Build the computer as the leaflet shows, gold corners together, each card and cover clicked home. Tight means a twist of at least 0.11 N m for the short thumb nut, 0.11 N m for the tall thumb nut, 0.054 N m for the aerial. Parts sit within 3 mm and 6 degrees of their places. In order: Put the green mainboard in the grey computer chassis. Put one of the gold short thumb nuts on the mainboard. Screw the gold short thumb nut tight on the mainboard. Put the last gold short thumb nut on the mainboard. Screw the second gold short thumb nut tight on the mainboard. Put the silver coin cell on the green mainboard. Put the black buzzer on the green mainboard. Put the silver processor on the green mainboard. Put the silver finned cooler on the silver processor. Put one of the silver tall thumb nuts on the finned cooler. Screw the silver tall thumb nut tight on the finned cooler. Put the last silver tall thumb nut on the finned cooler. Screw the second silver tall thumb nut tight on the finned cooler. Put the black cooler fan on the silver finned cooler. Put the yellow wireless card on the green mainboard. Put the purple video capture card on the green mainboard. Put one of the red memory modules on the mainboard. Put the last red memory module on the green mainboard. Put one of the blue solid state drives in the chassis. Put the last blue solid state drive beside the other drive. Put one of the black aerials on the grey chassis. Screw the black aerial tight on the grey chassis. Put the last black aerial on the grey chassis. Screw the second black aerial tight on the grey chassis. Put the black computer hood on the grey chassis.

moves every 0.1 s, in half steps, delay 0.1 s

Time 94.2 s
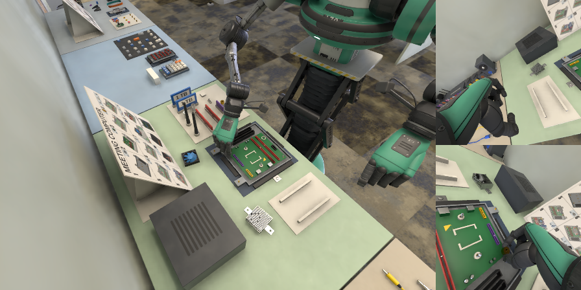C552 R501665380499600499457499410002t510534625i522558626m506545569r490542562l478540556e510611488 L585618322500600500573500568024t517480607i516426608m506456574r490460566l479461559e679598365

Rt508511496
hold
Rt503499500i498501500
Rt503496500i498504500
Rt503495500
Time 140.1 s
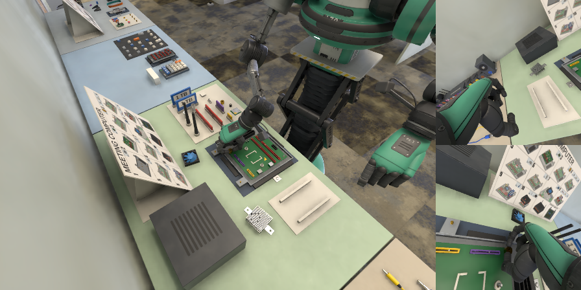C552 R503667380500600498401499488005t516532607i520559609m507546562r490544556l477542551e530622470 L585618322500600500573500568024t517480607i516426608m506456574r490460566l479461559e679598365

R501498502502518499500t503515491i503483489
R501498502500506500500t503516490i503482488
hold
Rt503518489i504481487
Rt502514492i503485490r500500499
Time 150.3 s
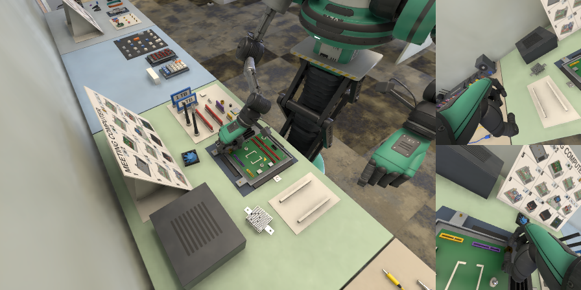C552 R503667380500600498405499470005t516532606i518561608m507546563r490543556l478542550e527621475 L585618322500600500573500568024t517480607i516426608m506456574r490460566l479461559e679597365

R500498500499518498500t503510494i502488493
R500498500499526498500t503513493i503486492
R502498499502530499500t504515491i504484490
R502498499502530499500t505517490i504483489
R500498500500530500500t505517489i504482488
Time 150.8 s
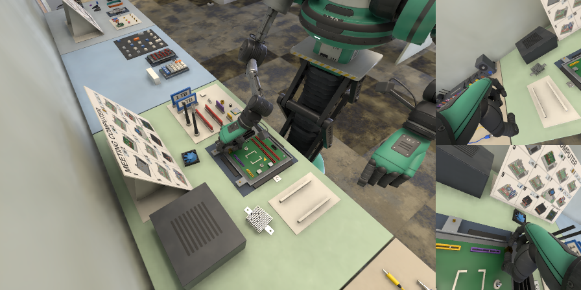C552 R503667380500600498401500486005t516533606i518561608m507546562r490543555l478542550e530621471 L585618322500600500573500568024t517480607i516426608m506456574r490460566l479461559e679597365

R500498500500524500500m500500501
hold
R502498499500504500500
hold
hold
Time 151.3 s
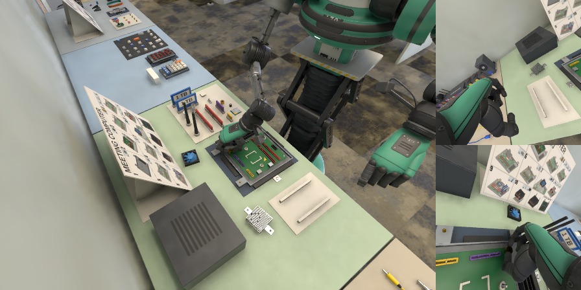C552 R503668380500600498400500502005t516533606i518560608m507546563r490543555l478542550e532621467 L585618322500600500573500568024t517480607i516426608m506456574r490460566l479461559e679597365

Rt504513492i502486491
Rt502505498i501495498
R500498500t500499500i501500500
Rt500498500i500501500
Rt500497500i500502500
Rt500497500i500503499
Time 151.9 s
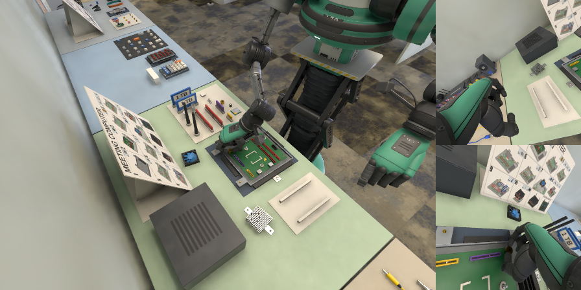C552 R503667380500600498400500502007t515531606i518561608m507546563r490543555l478542550e532621466 L585618322500600500573500568024t517480607i516426608m506456574r490460566l479461559e679597365

Rt500495500i499506499m500499502r500499501l500499501
Rt501496500i499505500m500499505r500497503l500499503
Rt501498500m500500506r500499505l501498506
Rm500500506r500499504l501499504
Rt501500500m500500505r500499507
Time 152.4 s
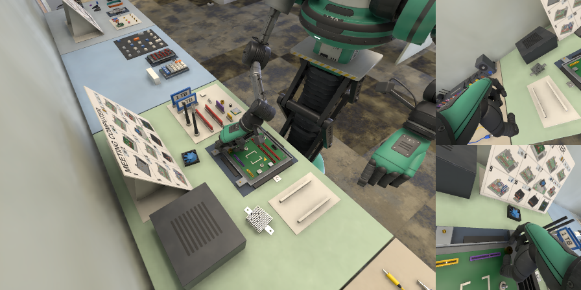C552 R503667380500600498400500502015t516526606i517567608m507545568r490541559l478540554e532621466 L585618322500600500573500568024t517480607i516426608m506456574r490460566l479461559e679597365

Rm500499504r500499505l501498503
Rm500499503r500500504
hold
Rr500500501l500500501
R500500500500498500500
R500500500500484500500l500501501
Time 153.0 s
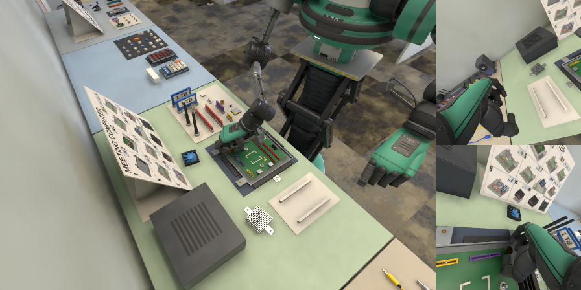C552 R503667380500600498400500502014t517526606i517567608m507544574r490540566l479538558e532621466 L585618322500600500573500568024t517480607i516426608m506456574r490460566l479461559e679597365

R501498502500470500500
R501498502500462500500
R500498500498462501500l500500501
R500500500499462503500e473496532
R500500500500462500500
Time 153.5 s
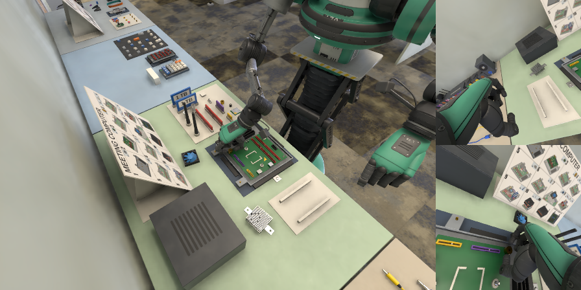C552 R503667380500600498403500474014t517526606i517567608m507544574r490540566l479539559e529621473 L585618322500600500573500568024t517480607i516426608m506456574r490460566l479461559e679597365

R500498500500462500500
R500498500500462500500
R500498500500462500500
R498498501500462500500
R498498501498462501500
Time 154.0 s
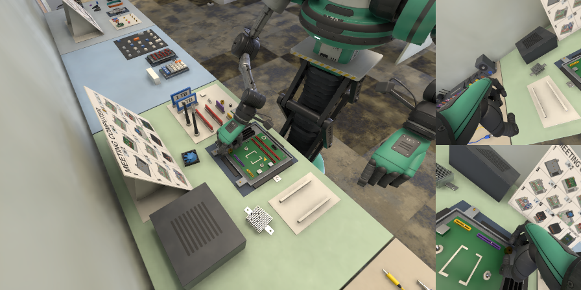C552 R503667380500600499418499443014t517526606i517567608m507544574r490540566l479539560e523620480 L585618322500600500573500568024t517480607i516426608m506456574r490460566l479461559e679598365

R500498500498462501500
R500498500500462500500
R500500500500462500500
R500500500500462500500
R501500502500462500500
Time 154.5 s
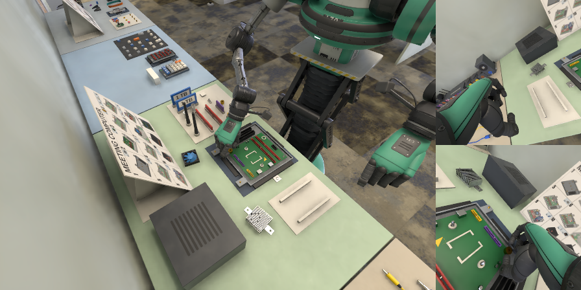C552 R503667380500600498442499418014t517526606i517567608m507544574r490540566l479539560e517616486 L585618322500600500573500568024t517480607i516426608m506456574r490460566l479461559e679598365

R500498500500462500500
R500498500500462500500e471476509
R498500501500462500500
R499500503500464500500
R500498500499478498500
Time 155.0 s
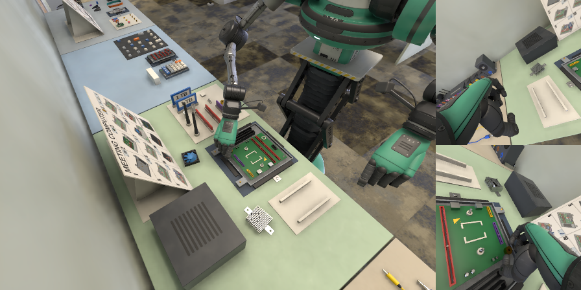C552 R503667380499600499474499404014t517526606i517567608m507544574r490540566l479539560e510611488 L585618322500600500573500568024t517480607i516426608m506456574r490460566l479461559e679598365

hold
hold
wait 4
R501502502
hold
hold
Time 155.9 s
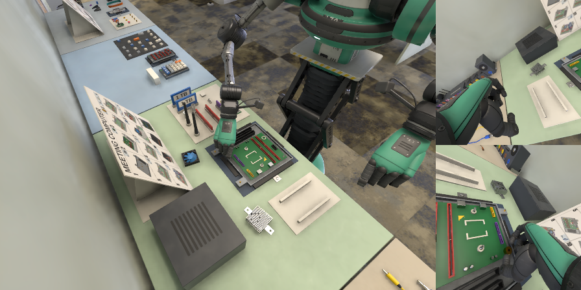C552 R503667380500600498480498402014t517526606i517567608m507544574r490540566l479539560e509610489 L585618322500600500573500568024t517480607i516426608m506456574r490460566l479461559e679598365

hold
R498502501501500502500
R498504501
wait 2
R500500500t500503500i500497500
Rt500505500i500495500
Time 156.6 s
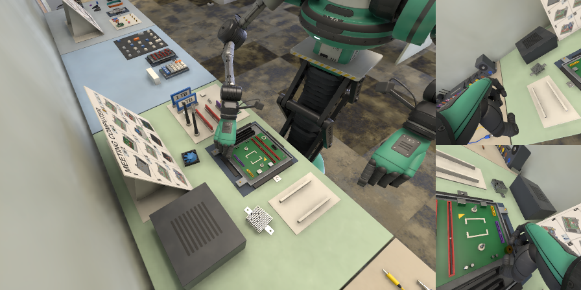C552 R503667380500600499480499402014t517526606i517567608m507544574r490540566l479539560e509610489 L585618322500600500573500568024t517480607i516426608m506456574r490460566l479461559e679598365

Ri500495500
Ri501495500
Ri501495500
Rt500502500i500499500
Rt501503500
Rt501500500i500498499
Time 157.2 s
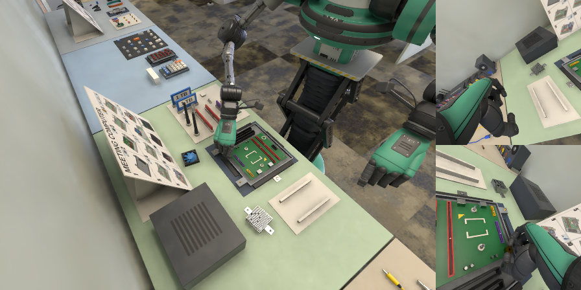C552 R503667380500600499480499402005t517532607i518561609m507544574r490540566l479539560e509610489 L585618322500600500573500568024t517480607i516426608m506456574r490460566l479461559e679598365

Rt501506496i502490495m500500499r500500499l500500499
Rt501513492i503484490m500500497r500500497l501500497
Rt502519489i504480487
Rm500500497r500500497l501501497
Rt502520489i500480487m500500497r500500497l501500497
Rm500500497
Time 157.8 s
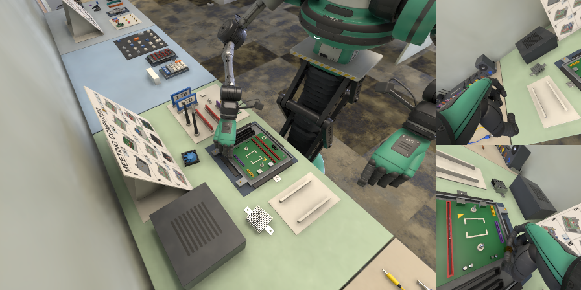C552 R503668380500600499480499402003t517533606i520560608m507544571r491540563l479539557e509610489 L585618322500600500573500568024t517480607i516426608m506456574r490460566l479461559e679598365

Rm500500497r500500497l500500498
Rm500500497l500500498
Rm500500497r499500497l500500498
R499500498500502500500
R499500498500512500500m500501497r500501498l500501499
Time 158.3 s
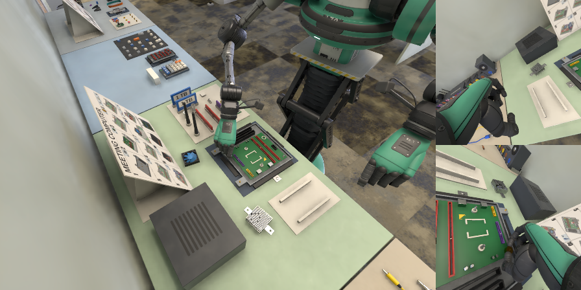C552 R503667380500600499480498402004t516533606i519560609m507544566r491540559l479539553e509610489 L585618322500600500573500568024t517480607i516426608m506456574r490460566l479461559e679598365

R499500498500524500500
R500500500498528501500
R500500500500530500500t505520488r499501499l500501499
R500500500500530500500
R500500500500530500500
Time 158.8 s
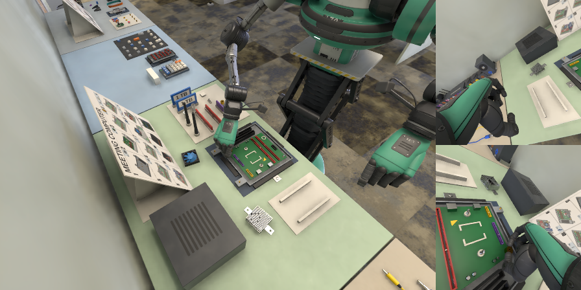C552 R503667380500600498462498407004t515533606i519560609m507545563r490541557l479540552e512613488 L585618322500600500573500568024t517480607i516426608m506456574r490460566l479461559e679598365

R500500500500528500500t506520488r500502499l500501499
R500500500500528500500
R500500500500530500500
R502500499500528500500
R502500499500518500500
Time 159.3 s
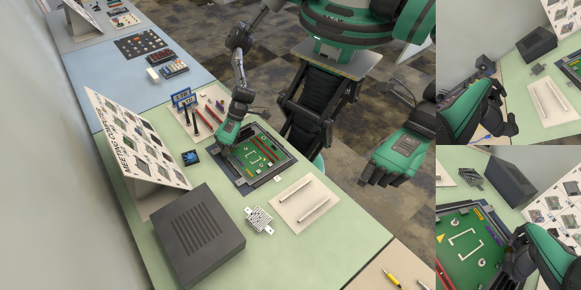C552 R502668380499600498440498420004t515533606i519560609m507545563r490543556l478542550e517617486 L585618322500600500573500568024t517480607i516426608m506456574r490460566l479461559e679598365

hold
hold
R500500500502514499500
R500498500502526499500e512504483
R501498497500532500500
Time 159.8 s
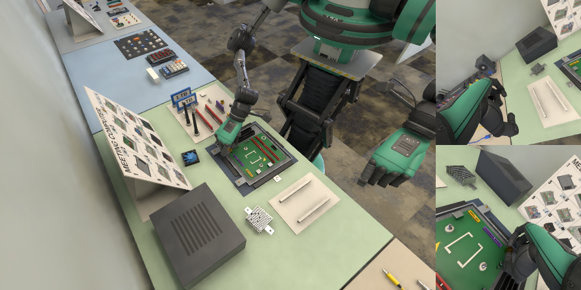C552 R502668380500600498431498427004t515533606i519560609m507545563r490543556l478542550e519618485 L585618322500600500573500568024t517480607i516426608m506456574r490460566l479461559e679598365

R501500497500534500500
R502500499500534500500
R500498500500532500500
R500498500500520500500
Rt510520488
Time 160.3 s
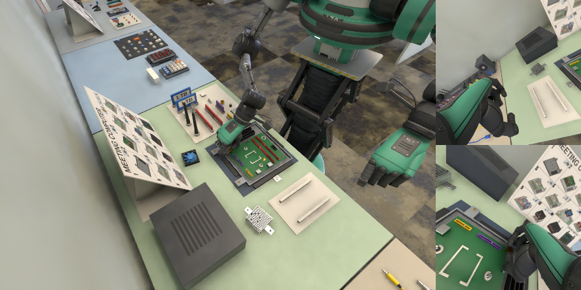C552 R503668380499600498414498449004t513533607i519560609m507545563r490543556l478542550e524620480 L585618322500600500573500568024t517480607i516426608m506456574r490460566l479461559e679597365

hold
hold
R500500500500512500500
R502500499500524500500
R502500499502528499500
